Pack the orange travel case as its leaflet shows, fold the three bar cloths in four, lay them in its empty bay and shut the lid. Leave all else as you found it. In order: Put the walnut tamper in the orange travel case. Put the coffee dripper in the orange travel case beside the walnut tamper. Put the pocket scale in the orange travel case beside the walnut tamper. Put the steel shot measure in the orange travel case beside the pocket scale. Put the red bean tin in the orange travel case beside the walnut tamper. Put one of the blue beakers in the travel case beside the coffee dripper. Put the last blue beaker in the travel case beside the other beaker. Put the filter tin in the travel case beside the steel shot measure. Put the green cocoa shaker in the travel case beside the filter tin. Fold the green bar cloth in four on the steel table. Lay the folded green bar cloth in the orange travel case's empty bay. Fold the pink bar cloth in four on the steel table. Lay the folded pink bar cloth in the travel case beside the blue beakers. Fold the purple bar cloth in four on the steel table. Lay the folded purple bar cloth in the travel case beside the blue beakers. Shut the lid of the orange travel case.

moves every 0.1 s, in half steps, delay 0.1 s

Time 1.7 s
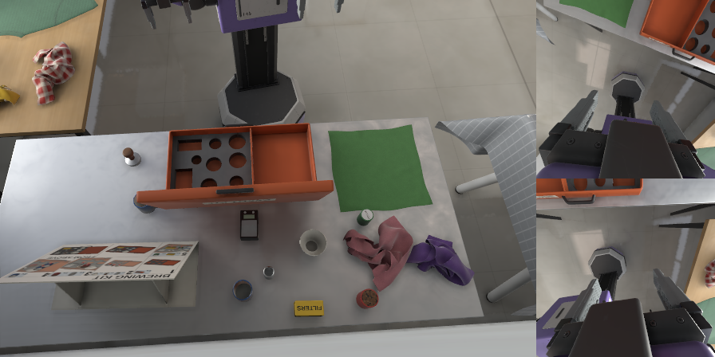C567 R425696460500600500402500481094e379685515 L531684454501600500402501480094e547670525

hold
R500496500 L500498500
R500490500e500490500 L500490500e500490500
R500478500e500478500 L500478500e500478500
R500466500e498466500 L500464500e500462502
R500452502e500454500 L500452500e500452500
R500442502e504442502 L500440500e498450496
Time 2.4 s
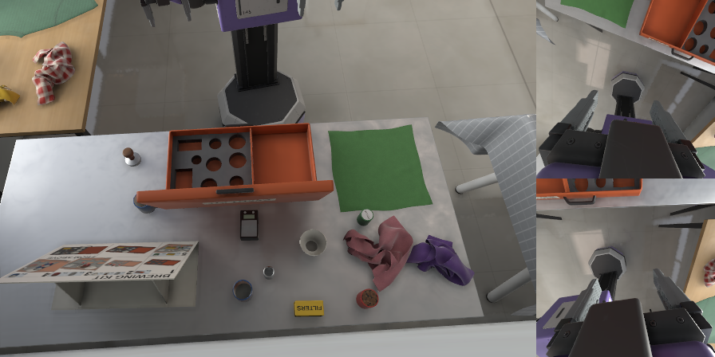C567 R425693460500600500402500481094e379680515 L531680454501600500402501480094e547666525

R500434500e508436505 L500432500e495450492
R500434500e508436505 L500432500e495450492
R502438500e504440502 L500438500e496448496
R500442500e502444500 L500442500e500446498
R500442500e500444500 L500444500e500446500
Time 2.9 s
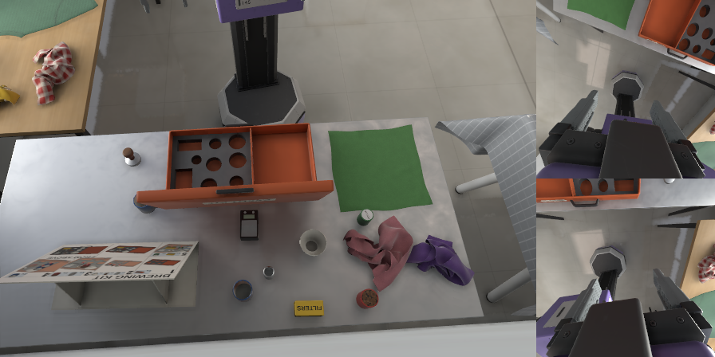C567 R425680460500600500402500481094e380667515 L531667454501600500402501480094e547655524

R500446500e498446500 L500446500e502444502
R500444500e500446500 L502446500e500444502
R500448500e498448500 L502446500e500444502
R500444500e500446500 L502444500e500446500
R500444500e500444500 L500442500e500446498
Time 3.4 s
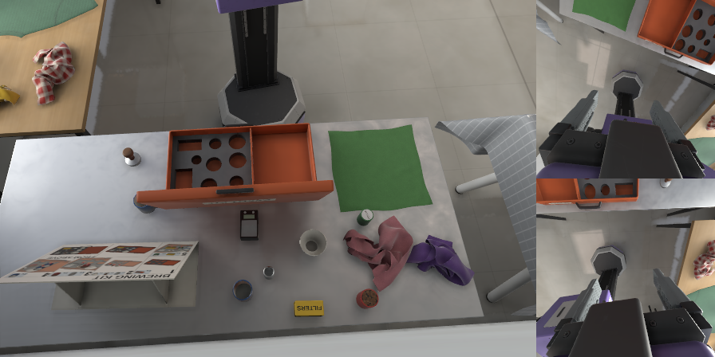C567 R425668460500600500402500481094e380656515 L531656454501600500402501480094e547644524

R500442502e500442500 L500442500e500446498
R500442502e500444500 L500442500e500444500
R500444500e500444500 L500444500e500444502
R502446500e498446500 L500446500e500442502
R502446500e498446500 L500446500e500442502
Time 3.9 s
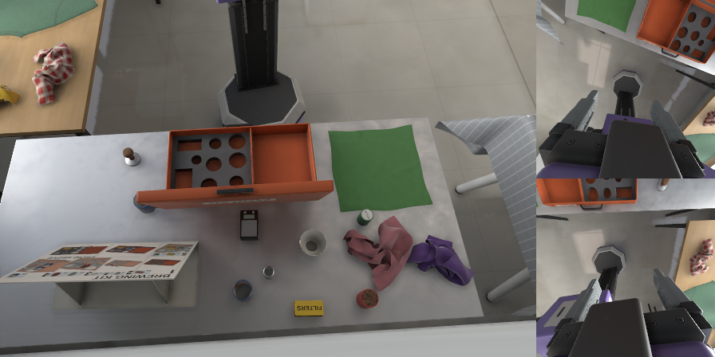C567 R425657460500600500402500481094e380644515 L531644454501600500402501480094e547632524

R500444500e500444500 L500444500e500444500
R500444500e500444500 L500444500e500444500
R500444500e500444500 L500444500e500444500
R500448500e496448498 L500448500e502442504
R500456500e492454495 L500456500e507438511
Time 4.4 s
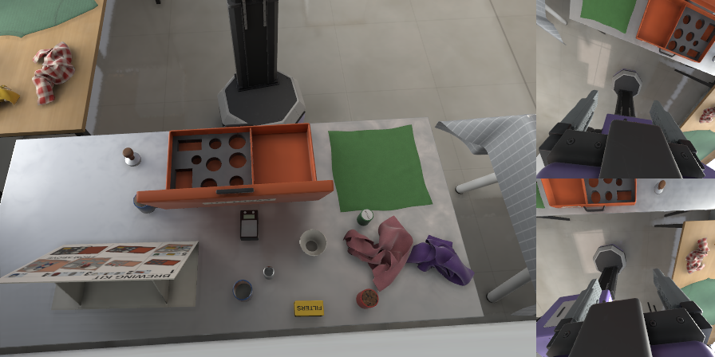C567 R425645460500600500402500481094e380633515 L531633454501600500402501480094e547621524

R500468500e492466495 L500468500e507450511
Re494480498 L500480500e506468506
R500492500 Le502488502
hold
hold
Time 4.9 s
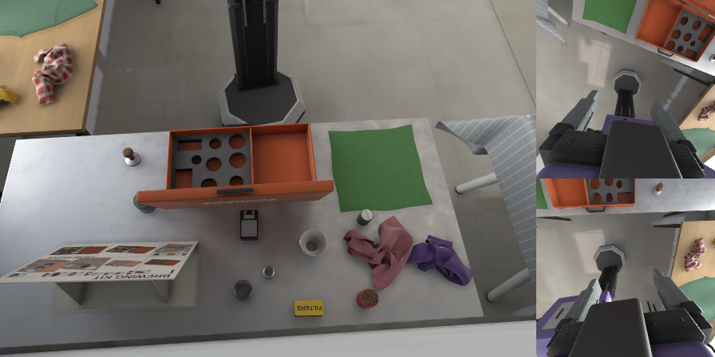C567 R425640460500600500402500481094e378629515 L531628454501600500402501480094e547614525

hold
hold
B503500498
B513500492
B529500482
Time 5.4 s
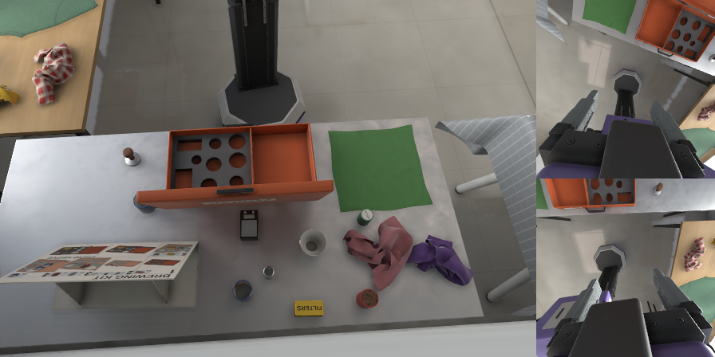C567 R425640460500600499402500481094e379629514 L531627453501600500402501481094e548614523

B544499472
R499506482 B552498466
B553498466
B546499472
B533499481
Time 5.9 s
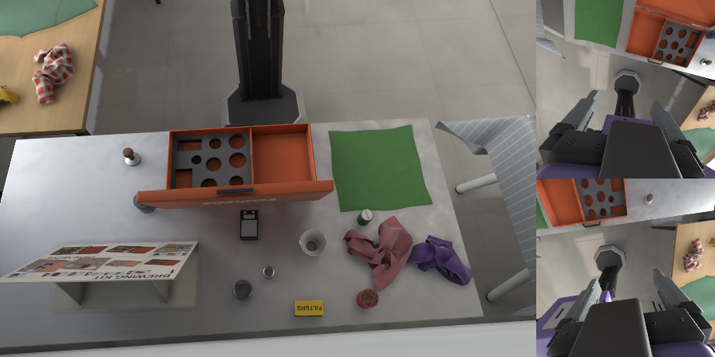C567 R417641439500600501400500492094e377629501 L522629421501600501400501492094e546614492

R503492518 B516500490
B509500497
B515500501
R504498504 B529500501
B542500501
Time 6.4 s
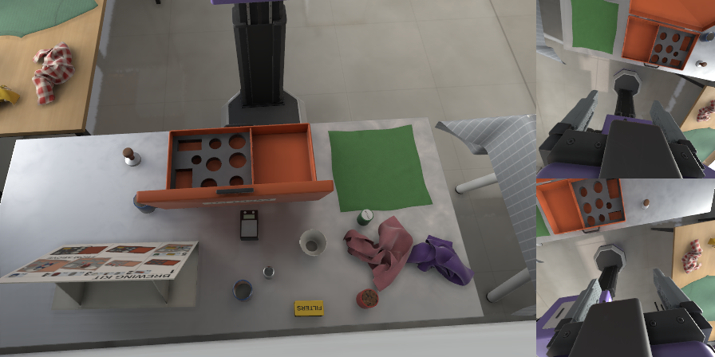C567 R416639437500600498400500494094e377629493 L520626417501600499400501493094e546614481

B552500500
B560500500
B566500500
B568500500
B567500500
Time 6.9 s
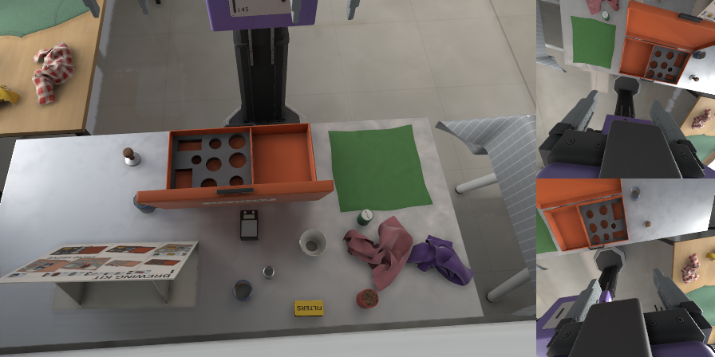C567 R418640402500600500400500494094e379629463 L522628382501600500400501493094e548614451

B564500500
B559500500
B551500500
B540500500
B528500500
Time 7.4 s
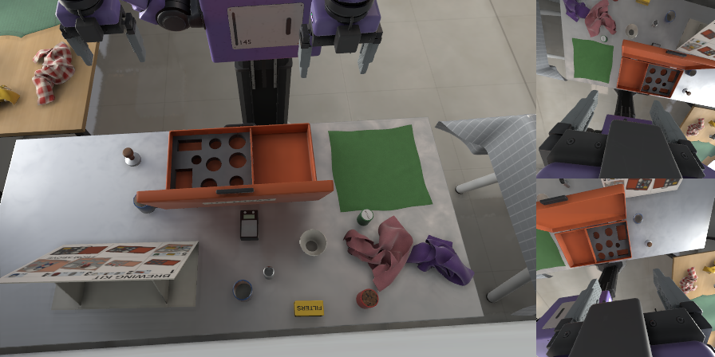C567 R420641372500600501400500494094e381629434 L524628352501600501400501493094e549614422

L501494516 B514500500
hold
hold
hold
hold
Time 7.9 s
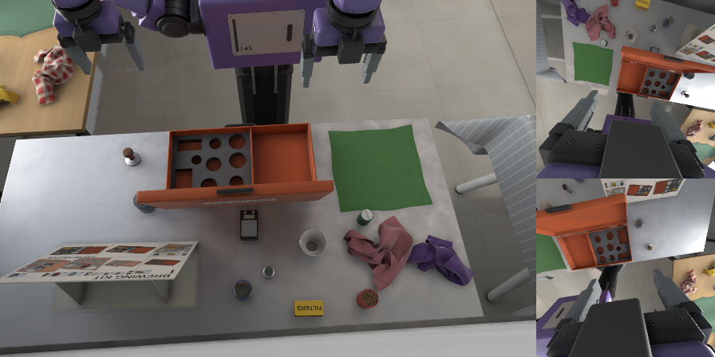C567 R420640371500600500400500494094e381629431 L524627352501600500400501493094e550614419

hold
hold
hold
hold
hold
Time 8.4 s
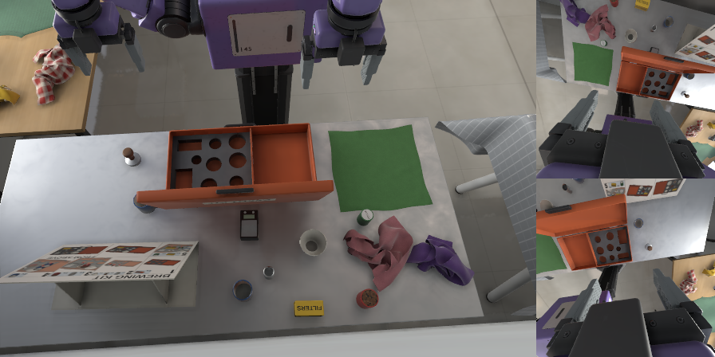C567 R420640370500600500400500494094e381629431 L524628351501600500400501493094e550614419

hold
hold
hold
B505500500
B518500500
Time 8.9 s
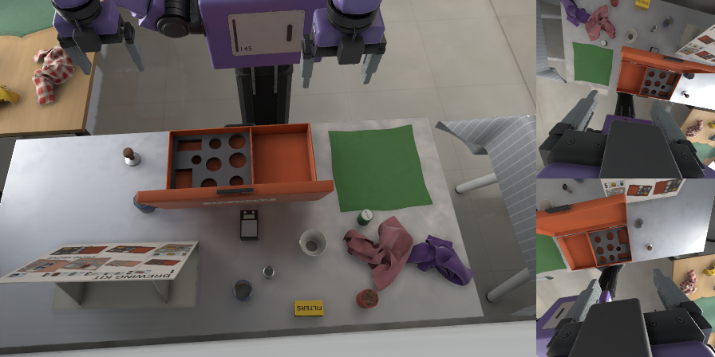C567 R420640370500600500400500494094e381629430 L524627350501600500400501493094e550614418

B533500500
B540500500
B535500500
B521500501
hold
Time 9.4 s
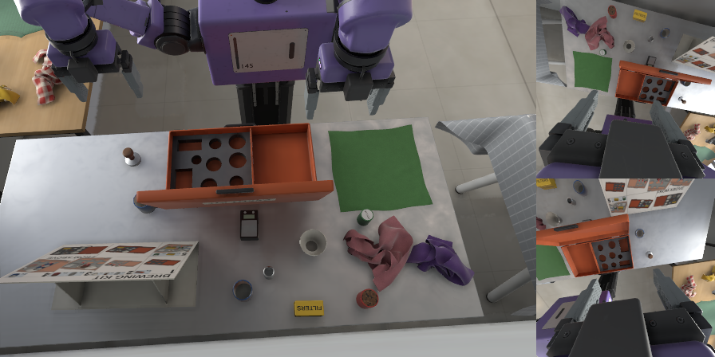C567 R421641350500600501400500494094e382629414 L525629330501600501400501493094e551614403

hold
hold
hold
hold
hold
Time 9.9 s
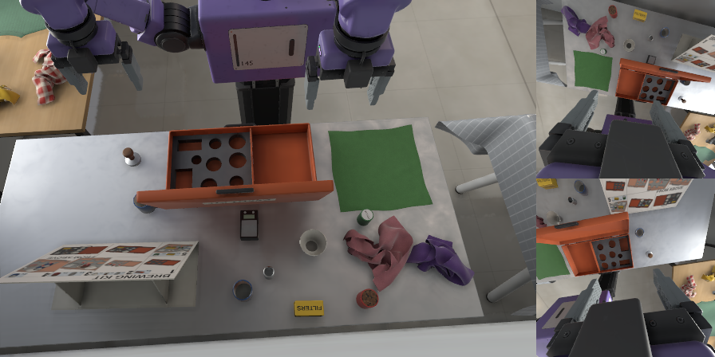C567 R421639357500600499400500493094e382629415 L525626338501600499400501493094e551614403

hold
hold
hold
hold
hold
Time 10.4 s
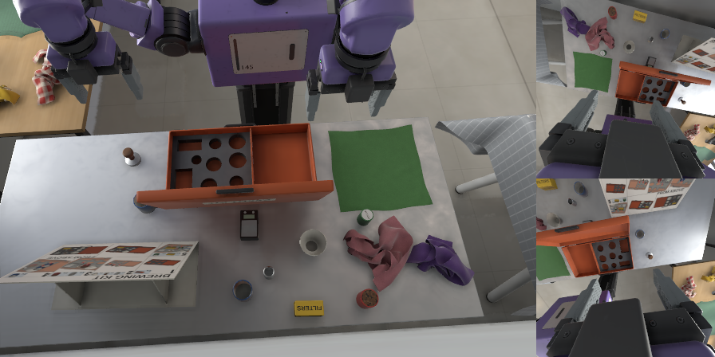C567 R421640355500600500400500493094e382629414 L525627336501600500400501493094e551614403

hold
R497514490 L505510488500504500500
R492526495 L509516491498510502500
R486544503 L517526493496516504500
R479560506 L521534492494522504500
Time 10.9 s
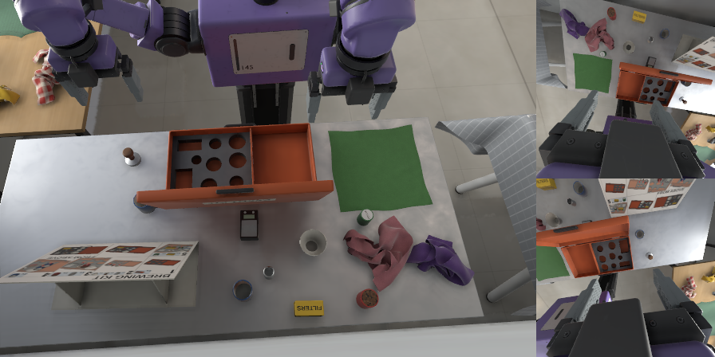C567 R420644354500600500400500493094e380631414 L526630334500600499400500497094e553613404

R472580502 L529548484492530505500
R466598497e446586492 L534560475490536505500
R464610495 L538568471487540507500
R464612495 L538568471487542507500
R464612499 L538568475487542507500
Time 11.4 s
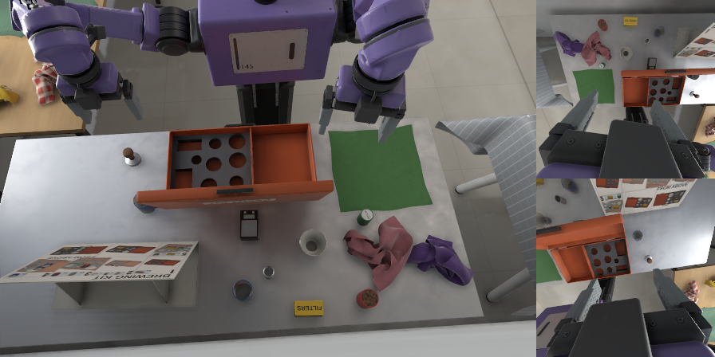C567 R414663353500600500400500494094e369648413 L533642329495600493402496522094e565611408

R464610501 L538566477487540507500
R462610505 L540568475487540507500
R459608507502500500500 L540568475489540507500
R455606511 L538568473490542505500e569530489
R455604517 L538568475490540505500
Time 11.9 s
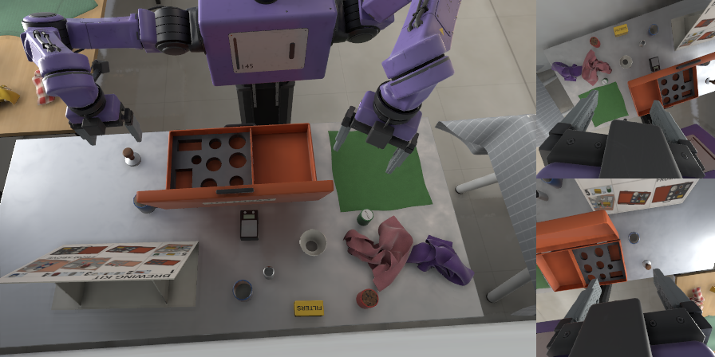C567 R405686354500600500400500494094e363666417 L541656324487598488413495549094e578615408

R452600526 L538568475487540507500
R449598532e491596560 L538568477489540507500
R447596538e499594566 L540568477489540507500
R445596540e504584577 L540568477489540507500
R443596540e512576577 L540568475487540507500
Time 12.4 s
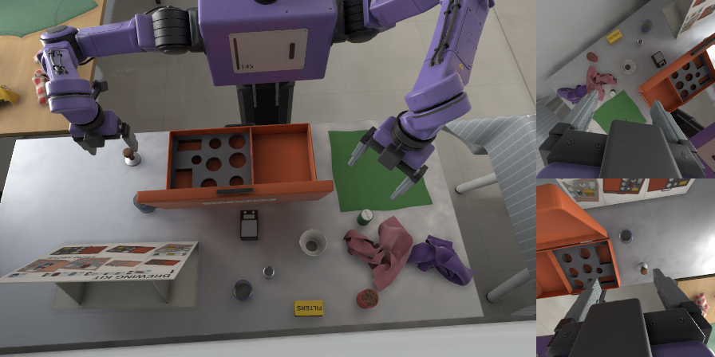C567 R395706360501600500400501493094e361686429 L549670319479597486431495572094e591623405

R445596542e516562583 L538568475487540507500
R448594544e522558584 L534572477489540507500
R452594549e528558584 L526578480489538507500
R458592553e536558583 L515582481491536507500
R464592557e544560586 L505590482491534507500
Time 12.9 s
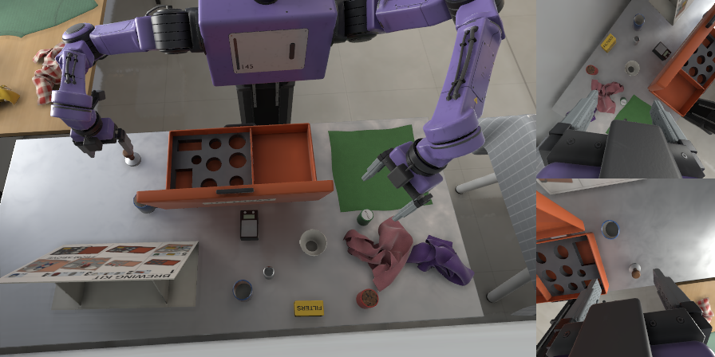C567 R384726369500600500400500493094e366699446 L555685315469594486454498589094e601633402

R473592564e551556588 L493598483493532510500
R479588569e555542590 L483606487495528510500
R485580567e552524586 L477610488497528510500
R489568559e544506578 L471612490497526510500
R492552548e533494561 L471614490497526510500
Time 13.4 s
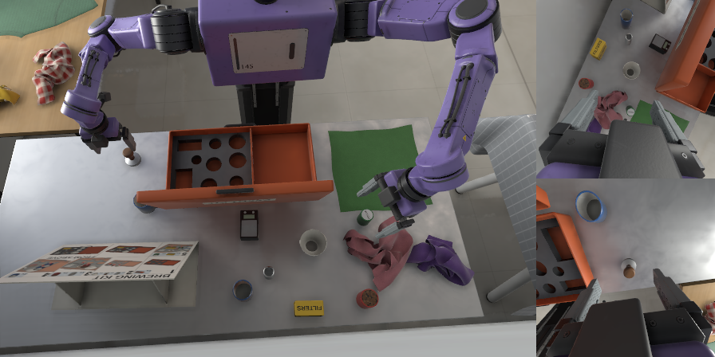C567 R379743382500600500400500493094e376707464 L552706312461591491475499597094e603644395

R493538536e523486546 L469612490497526512500
R496522522e512488527 L473602490497524510500
L477588490497520510500
R500504502 L483568493497516508500
L486552495498512506500
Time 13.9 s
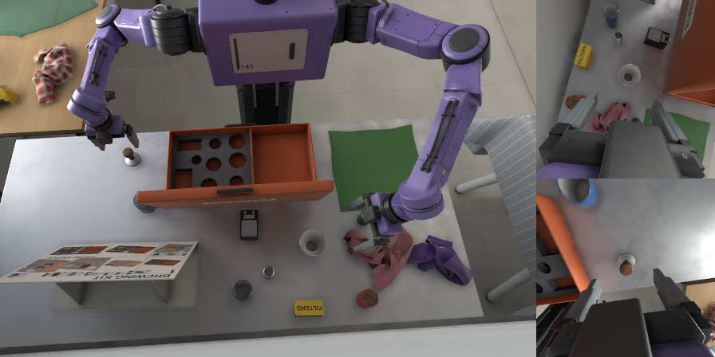C567 R379748387500600501400500493094e379706470 L547727310453588497491499600094e602655387

hold
L496514500
hold
hold
hold
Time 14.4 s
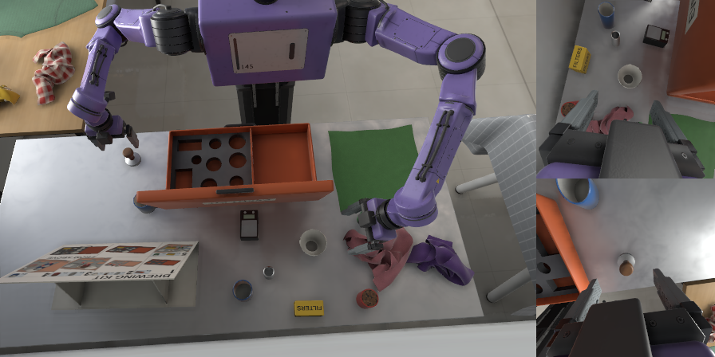C567 R378748387500600501400500493094e379706470 L546730310452588497494500600094e602657386

hold
R500506502500500500488 L494512502
R500512502500500500476e500492506 L486524503
R500520504e501492508 L474544504
R502528504500502500487e501490510 L463558505
R500538506e503490512 L453576506
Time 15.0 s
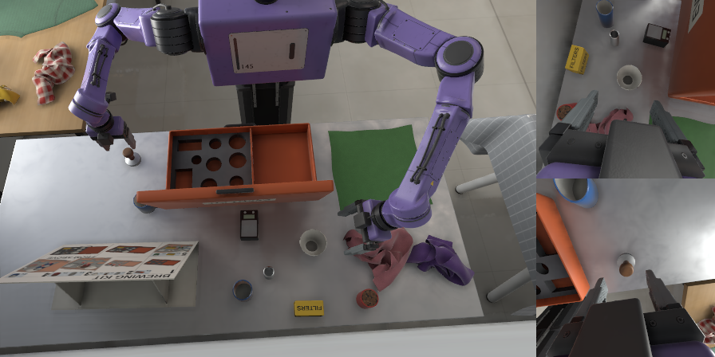C567 R378751387500600501400500494057e379705470 L542736310452588497494500600094e600659384

R502546506e501486512 L447588508
R500548506498500500500e499480510 L445590506
R500546506e497476510 L449584506
R500542506e494474506 L456574505
R500540506e490472501 L462566503
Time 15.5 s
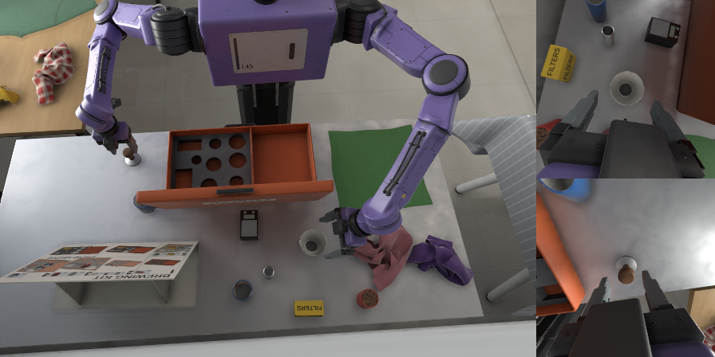C567 R378760389500600500400500494057e379701472 L532753311452588498494499600094e594666378

R502538504e488476497 L468556502
R500534502e488480495 L474548500
R500528500e488482493 L478538500
R500524500e490486493 L484532499
R500518500e494492496 L488524501
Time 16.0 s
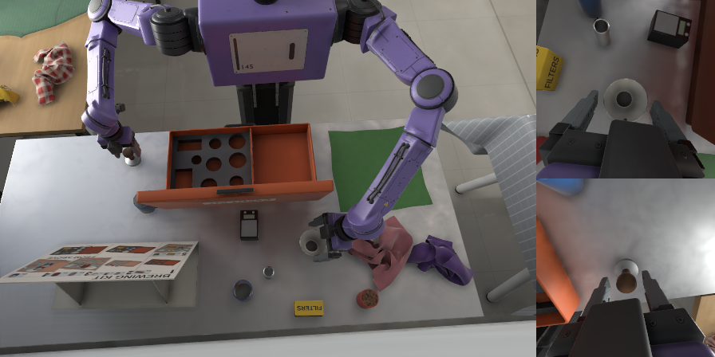C567 R378767389500600500400500494057e376696471 L526763311452588497494500600094e590672375

R500514500e496496498 L492518499
L494510500
L498506500
hold
hold
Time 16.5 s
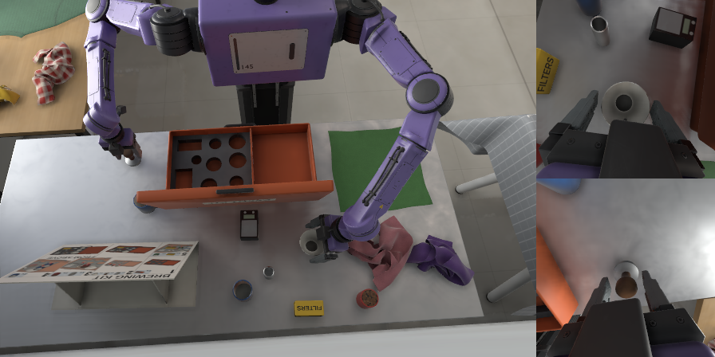C567 R378769389500600500400500494057e376696471 L525766311452588497494500600094e588674374

hold
R502500500500500500495 L500500500500500498495
hold
R500500500500500500495 L500500500500500500495
L500500500500500500495
R500500500500500500495 L500500500500500500495
